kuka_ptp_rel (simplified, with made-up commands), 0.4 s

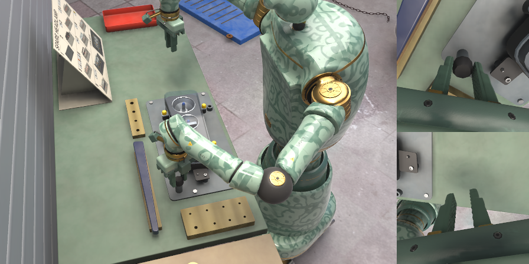R joints 115 60 -85 115 -122 127 -10, 452 -277 173, 0 0 -100, 37 -93 0, 22. L joints 87 44 -69 96 124 -125 -153, 541 240 60, -1 -1 -100, -92 -40 1, 29. Torso joints 238. Base. Camera 677 1020 1083, -17 -67 -72, -97 24 0

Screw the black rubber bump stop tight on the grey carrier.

L: PTP_REL {A1 -0.30, A2 0.05, A3 0.20, A4 0.45, A5 -0.46, A6 -0.08, A7 -1.40}
L: GRIP(22.5)
